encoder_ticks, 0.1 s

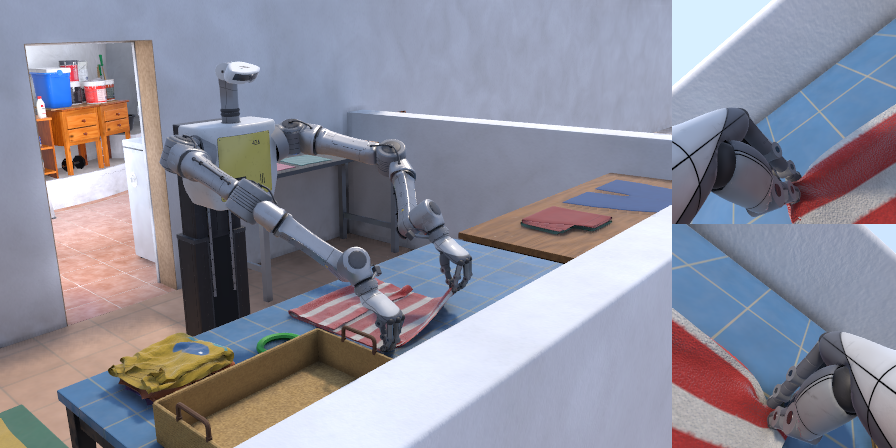R joints 79 21 -111 46 70 -30 67, 872 -128 18, 0 0 -100, 100 1 0, 0, tips 17 39 135, 25 54 136, 2 54 135, -11 50 131. L joints 75 39 -96 69 47 -40 75, 849 193 77, 7 0 -100, -100 0 -7, 0, tips 17 -41 135, 26 -54 136, 4 -52 136, -11 -51 131. Torso joints 747. Base. Camera 1906 -1326 810, -69 67 -28, 71 71 -3
2942,2289,782,2569,2845,1703,2813,0,17,39,135,25,54,136,2,54,135,-11,50,131,2904,2495,950,2836,2587,1598,2904,0,17,-41,135,26,-54,136,4,-52,136,-11,-51,131,747,0,0,2048

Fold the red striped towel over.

2939,2288,780,2569,2842,1704,2815,0,22,79,114,19,31,124,5,42,129,-11,52,132,2904,2494,950,2835,2588,1598,2903,0,23,-82,114,19,-32,125,6,-41,129,-11,-51,131,746,0,0,2048
